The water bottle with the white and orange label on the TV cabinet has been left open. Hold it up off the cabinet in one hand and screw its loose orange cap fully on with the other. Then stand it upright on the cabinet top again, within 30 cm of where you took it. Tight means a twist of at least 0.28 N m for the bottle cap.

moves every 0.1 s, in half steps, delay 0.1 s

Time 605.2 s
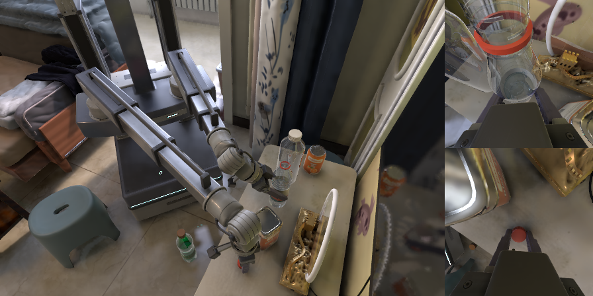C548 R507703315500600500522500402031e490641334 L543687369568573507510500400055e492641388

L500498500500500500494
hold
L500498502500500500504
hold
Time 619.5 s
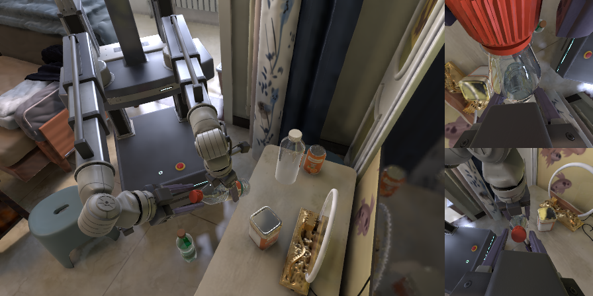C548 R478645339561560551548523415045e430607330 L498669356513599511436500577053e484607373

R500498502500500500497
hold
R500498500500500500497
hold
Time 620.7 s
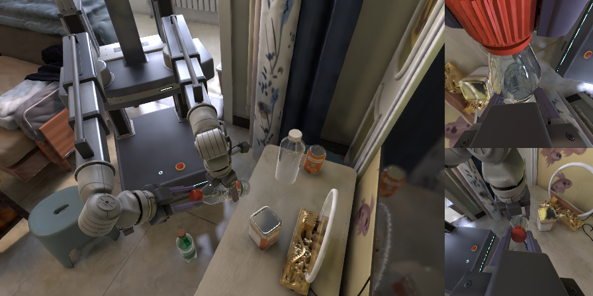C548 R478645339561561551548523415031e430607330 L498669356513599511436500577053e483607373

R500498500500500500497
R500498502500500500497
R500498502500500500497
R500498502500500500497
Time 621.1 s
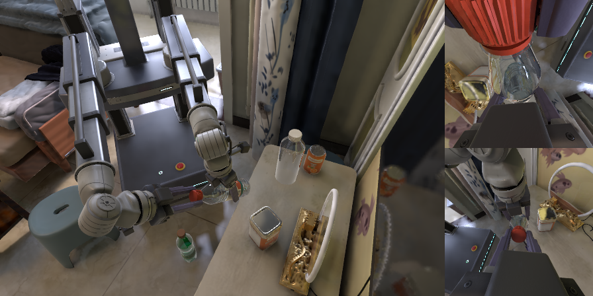C548 R478645339561561551548523415031e430607330 L498669356513599511436500577053e484607373

R500498500500500500497
R498498500507508506497
R500498502520520514497
R500498502533534527497
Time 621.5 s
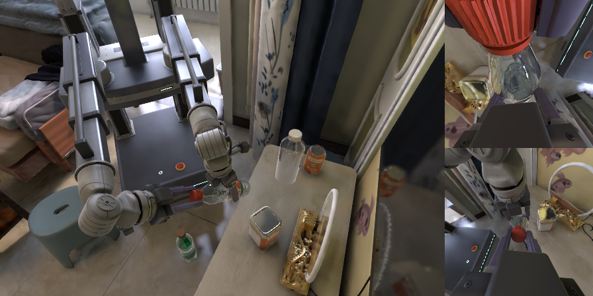C548 R478645339561561551544527415031e430607331 L498669356513599511436500577053e484607373

R500498502547546538497
R500498500558556547500
R500498500564564554500
R500498500568568557500
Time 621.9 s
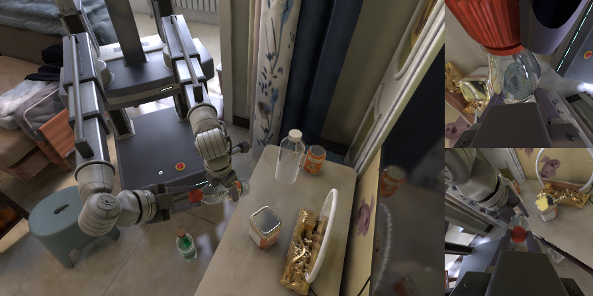C548 R478645339561561551512556418031e430607331 L498669356513599511436500577053e484607373

R500498502570568557497
R498498502570568557500
R498498502570570557497 L500496502502500498500
R498498502570568557500
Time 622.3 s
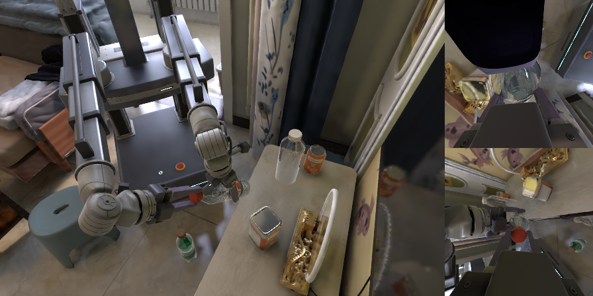C548 R478645339561561551450579466031e430607331 L498669356513599511436500577053e484607373

R498498500571570560500
R500498500484484487500
hold
hold
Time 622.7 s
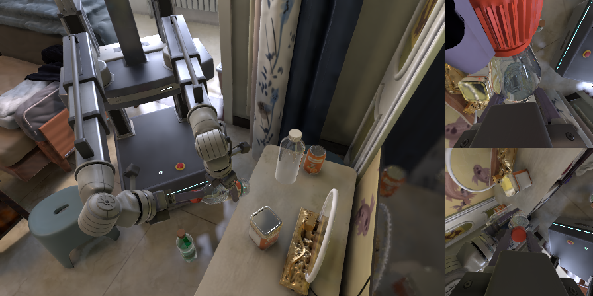C548 R478645339561561551432573495031e430607331 L498669356513598511436500577053e483607373

hold
hold
R500498502510512510504
R500498502523524519500
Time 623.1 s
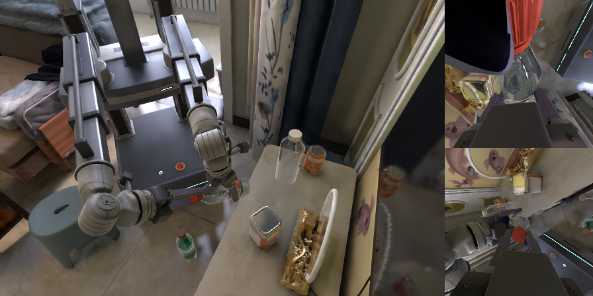C548 R478645339561561551440578480031e430607331 L498669356514598512436500577053e483607373

R500498502530532524500
R500498500530530524500
R500498500526528522500
R500498500523522519500
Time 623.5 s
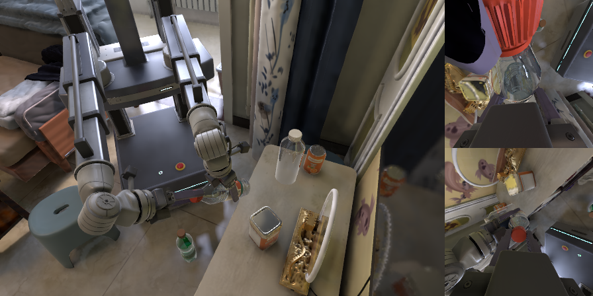C548 R478645339561561551427568507031e430607331 L498669356513598512436500577053e483607373

R500498502516518513500
R500498502512514511500
R500498502511510508500 L500496500496498499500
R500498502507506506500
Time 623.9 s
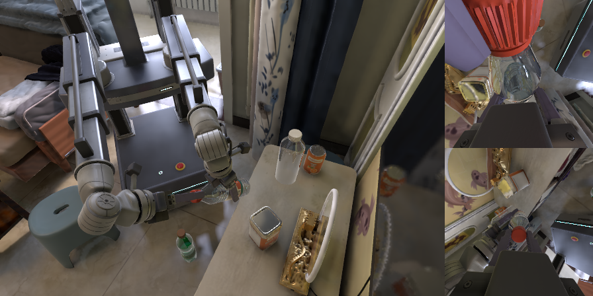C548 R478645339562561550424561520031e429607331 L498669356513598512437499577053e484607373

hold
hold
R500498500504504503500
R500498500507506506500
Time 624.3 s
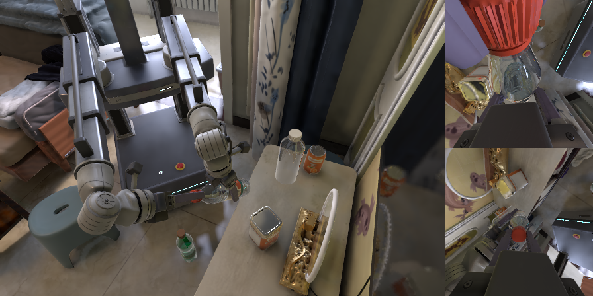C548 R478645339562561550423559523031e430607331 L498668356513598512437499577053e484607373

R500498500509508506500
R500498502509508506500
R500498502507506506500
R500498502505506505500
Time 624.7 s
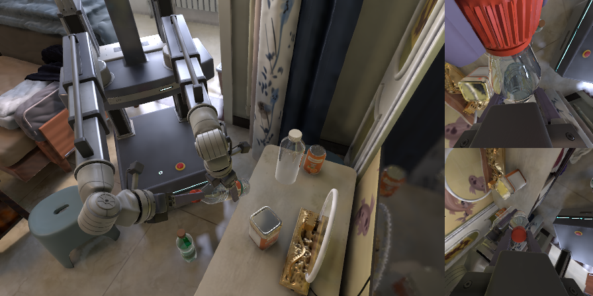C548 R478645339561561550422556528031e430607331 L498668356513598512437499577053e484607373

hold
hold
hold
R500498500502502502521
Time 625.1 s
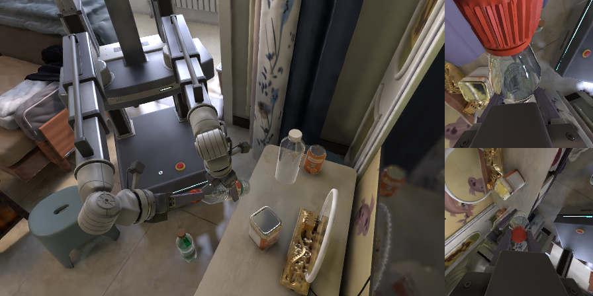C548 R478645339562561550422554530031e430607331 L498668356513598512437499577053e484607373

hold
hold
hold
hold
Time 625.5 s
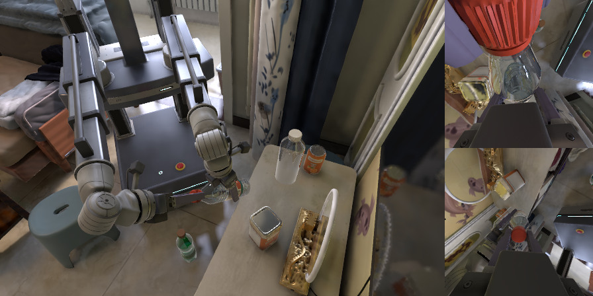C548 R478645339561561550422554531038e430607331 L498668356513598512436499577053e484607373

R500498502
hold
hold
R498496500502500498500
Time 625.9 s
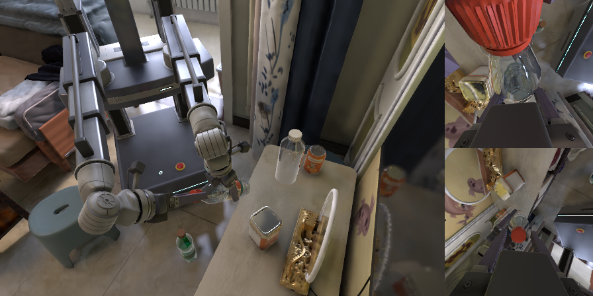C548 R478645339561561550421553531052e430607331 L498669356513599511436500577053e484607373

R495492497
R489488492505500495500
R484482487506500493500
R479480483506502491500 L500498500500498500500
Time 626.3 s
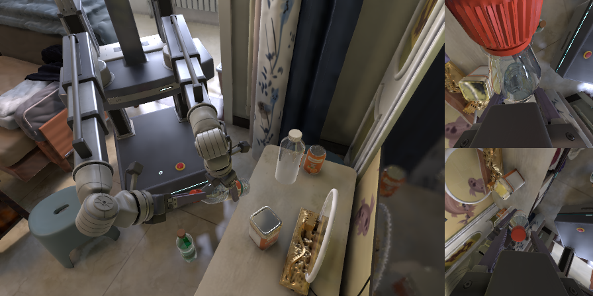C548 R477644339562560551422554532052e429607330 L498669356513599511436500577053e484607373

R477484481504506493500 L502498500498496502500
R479500481496512499500 L507500504493486505500
R485522483484518507500 L513502505488472508500
R485542483473526513500 L521502506481454512500
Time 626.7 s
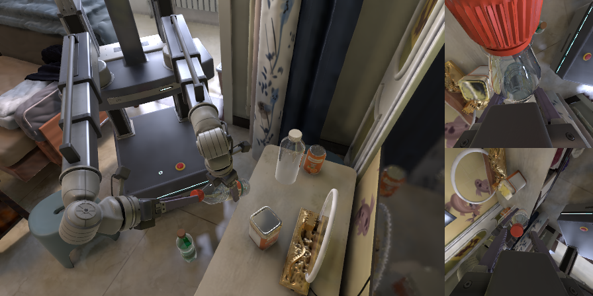C548 R473642335566556549426556536052e423607328 L499669356511599510433500574053e485607374

R482554478464530517500 L527500506476442516500
R475556474457532520500 L533498507472434515500
R467550471453532521500 L538494506473430511500
R459540469449530520500 L542492506472426508500
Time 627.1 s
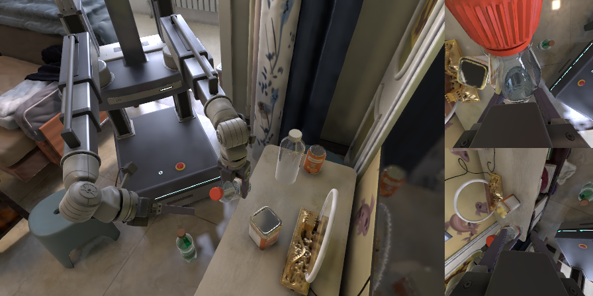C548 R470651331566571523426556538052e419607340 L504669357500600497411502546053e494607382

R453526468447528520500 L544488505473424505500
R450512467447524518500 L545486507473422501500
R451500471452520515500 L547484510474424497500
R460494477461514512500 L549482510475424493500
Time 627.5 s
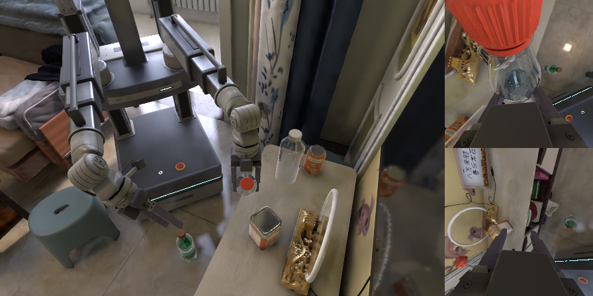C548 R461657324557581485425558532052e416607357 L512668358503598479400502496053e500607394

R472492486472508508500 L551480512477422491500
R483492492483504505500 L551478512478422487500
L550478514480424486500
L552476517483424484500
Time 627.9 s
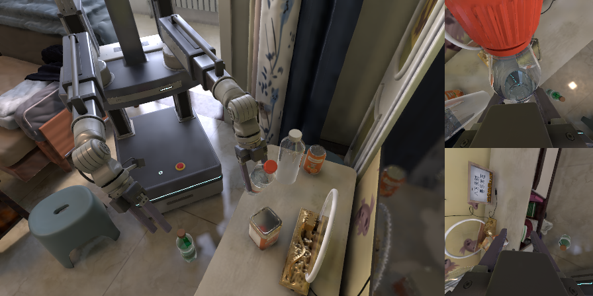C548 R455656321550579465423559525052e414607366 L522665360522593469415502447053e497607402

L552474517485424483500
R500498500 L551472519486424479500
L551470521488424477500
L549470520490428478500
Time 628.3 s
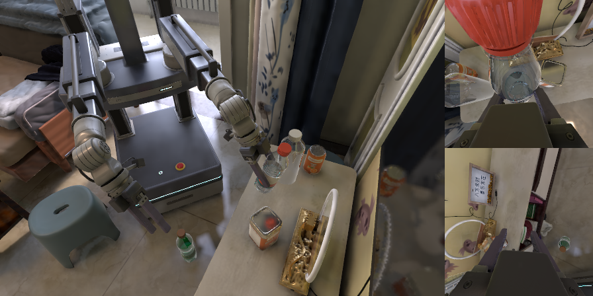C548 R455656321550579464423559524052e414607366 L533660364550584480458503409053e492607399

L545468521493430476500
L537470518494440478500
L526474513495454483500
L514484509498474489500
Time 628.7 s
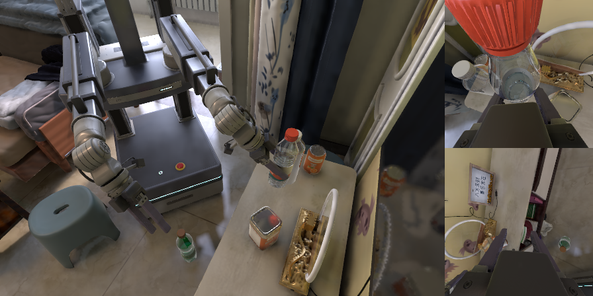C548 R455656321550579464423559524052e414607366 L541655367565576500497502400053e492607391

L505492505499488494500
hold
hold
hold
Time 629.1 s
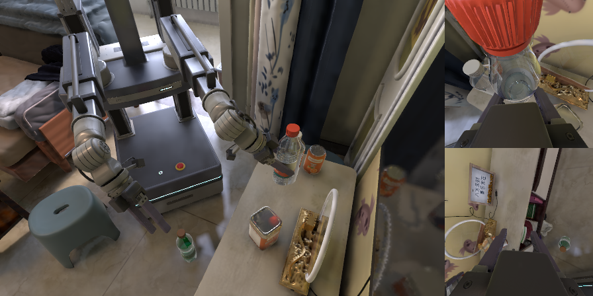C548 R455656321550579464423559524052e414607366 L543653368568573507510501400053e492607387

hold
hold
hold
hold
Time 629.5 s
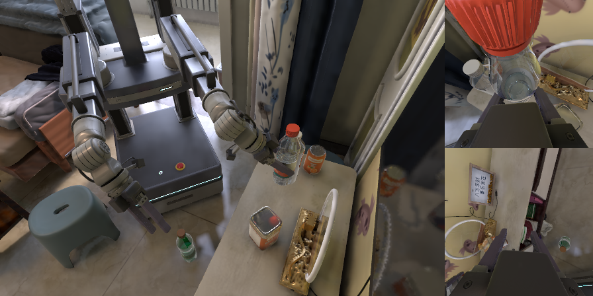C548 R455656321550579464423559524052e414607366 L543653368568573507509501400053e492607387

R500502500 L500502500
R500512500e500514500 L500510500e500514500
R500526500e500528500 L500524500e500528502
R498540500e502540500 L498540502e500540502
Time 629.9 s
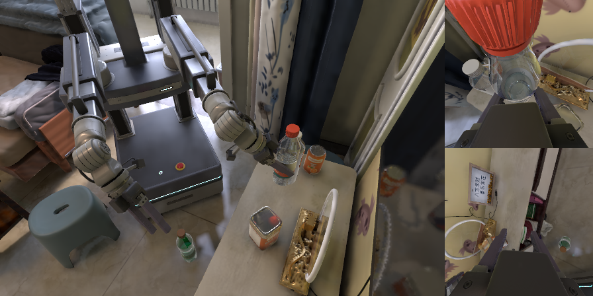C548 R455657321550579464423560524052e414608366 L543654368568573507509501400053e492608387

R500554500e504548499 L498554502e504548501
R500560500e507550497 L500560500e506550501
R500558502e505550497 L500558500e506550501
R498556502e502550498 L500556500e504550501
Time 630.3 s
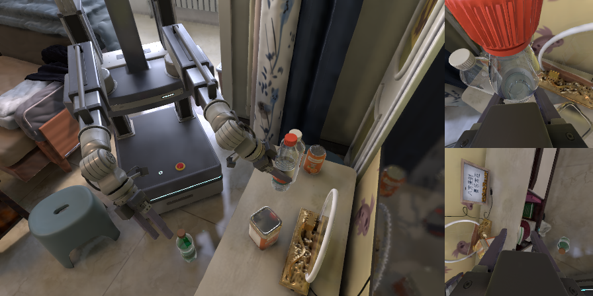C548 R455668321549580465423558525052e414619366 L543664368567574507509501400053e492619387

R498556502e502550500 L498556502e502550500
R500556500e502548498 L498556500e502548500
R500556500e502550498 L498554500e500550500
R500556500e502550500 L500554500e500550500
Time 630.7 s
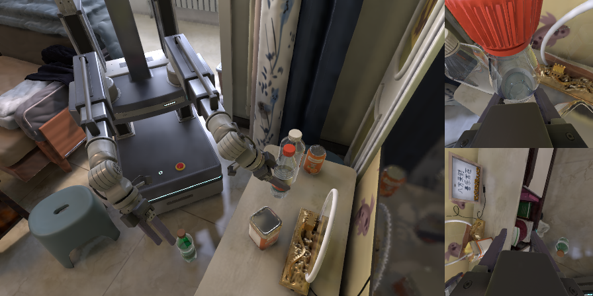C548 R455677321549580465423558525052e414626366 L543673368566574507509500400053e492626387

R500556500e502550500 L500554502e502550502
R500552500e500550502 L500552502e500550502
R500544500e497550505 L498544500e496550501
R498530502e494538507 L498530500e494538499
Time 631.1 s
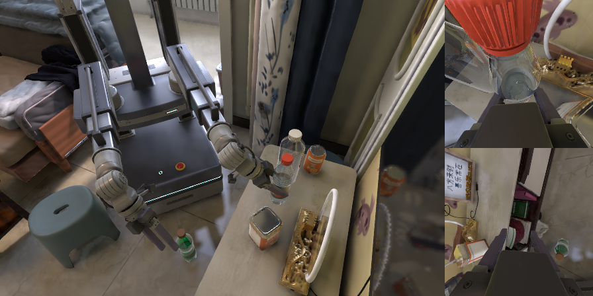C548 R455688321549580465423558525052e414639366 L543684368567574507509501400053e492639387

hold
R500500500
hold
L500502500500500502500
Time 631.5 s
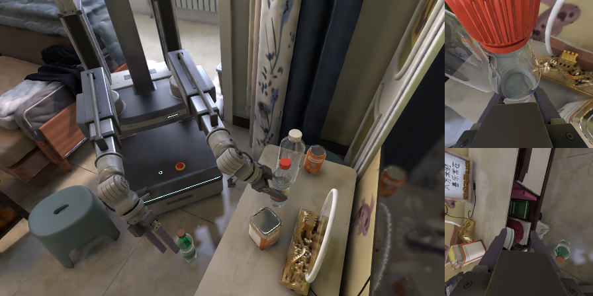C548 R455691321550579464423560524052e414641367 L543687368569573507509500400053e491641388

hold
L500498500500500500500
hold
hold
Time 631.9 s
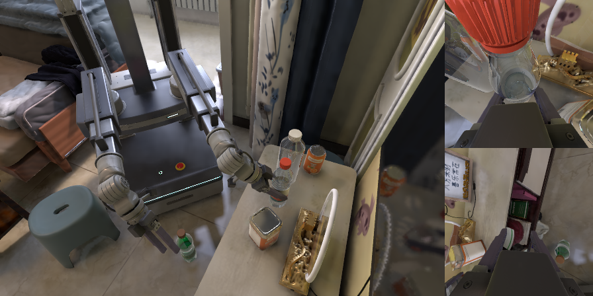C548 R455691321550579464423559524052e414641366 L543687368568573506509500400053e491641388

hold
hold
hold
hold
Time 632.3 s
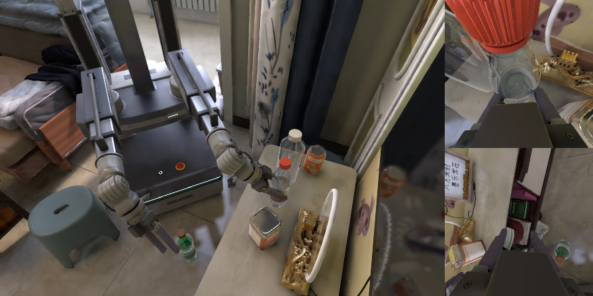C548 R455691321550579464423559524052e414641366 L543687368568573507509500400053e491641388

hold
hold
L500498500500500500527
hold
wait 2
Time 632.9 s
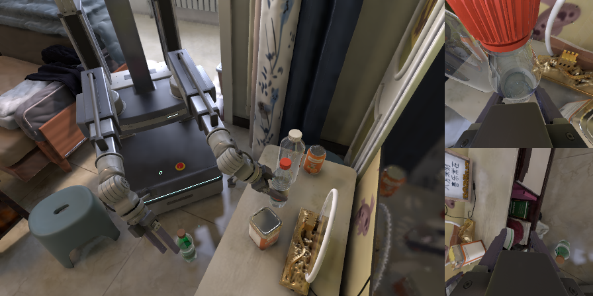C548 R455691321550579464423559524052e414641366 L543687368568573507509500400066e491641388

hold
hold
L496498499
L488500500500500502500
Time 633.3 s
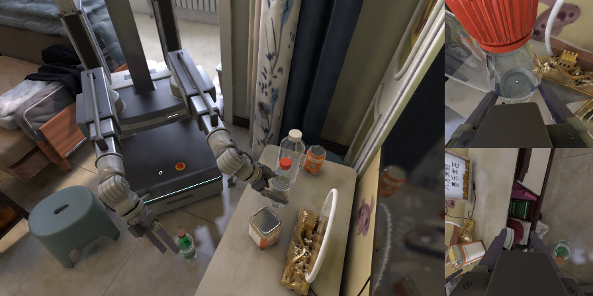C548 R455691321550579464423559524052e414641366 L543687368568573507509500400080e491641388

L474502497
L456502495500500502500
L438504493499500504500
L420508492499500506500
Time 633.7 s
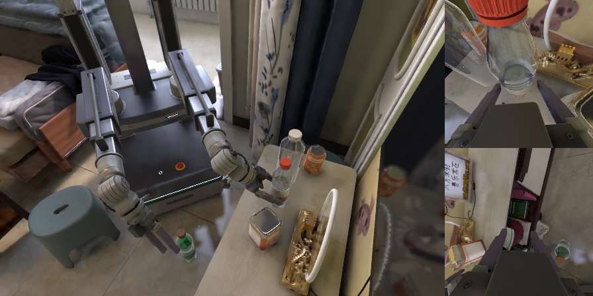C548 R455691321550579464423559524052e414641366 L535687367567574506509500400080e486641387

L408514489500500510500
L400518490499500514500
L404522492499500516500
L421518496499500514500
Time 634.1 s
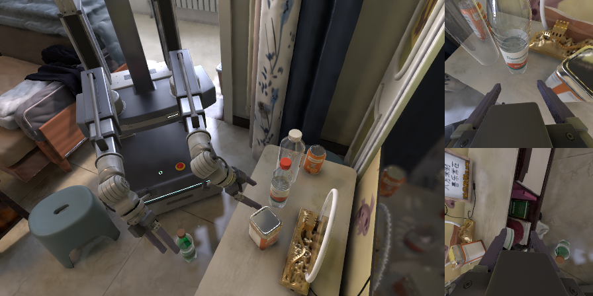C548 R455691321550579464423559524052e414641366 L519690366562578506509500400080e476641386

L445512497500500512500
L472506498
hold
hold
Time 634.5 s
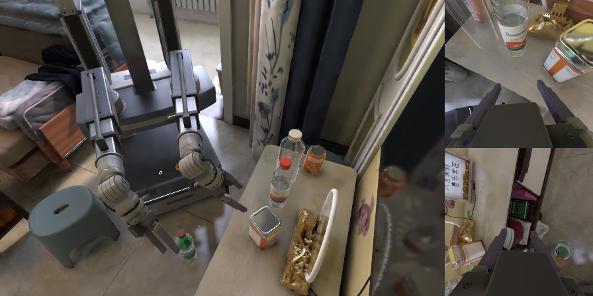C548 R455691321550579464423559524052e414641366 L510693365557582506509500400080e470641386

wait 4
L502498500
hold
hold
hold
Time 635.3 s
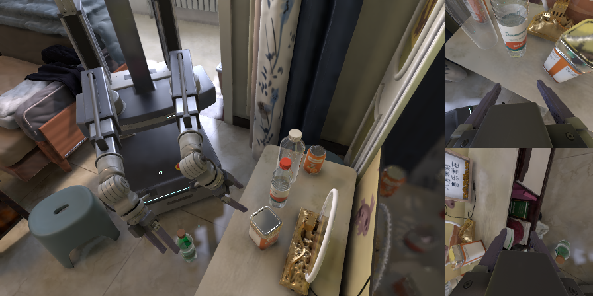C548 R455691321550579464423559524052e414641366 L510693365557582506509500400080e470641386

hold
hold
hold
hold
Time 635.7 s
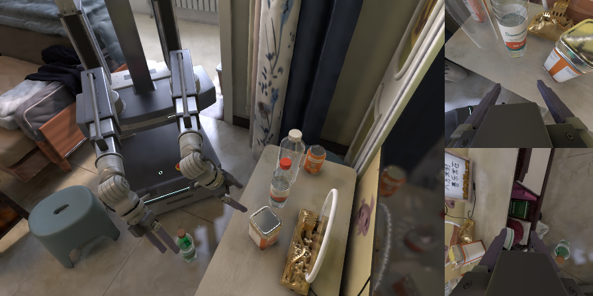C548 R455691321550579464423559524052e414641366 L510693365557582506509500400080e470641386

hold
hold
hold
hold
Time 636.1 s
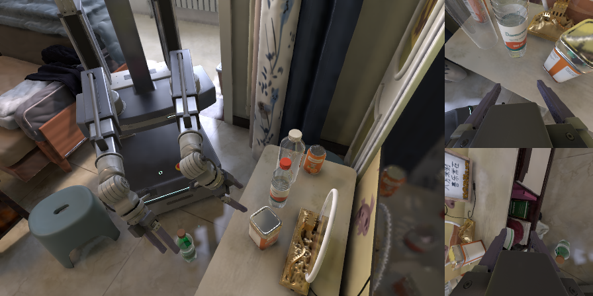C548 R455691321550579464423559524052e414641366 L510693365557582506509500400080e470641386

done
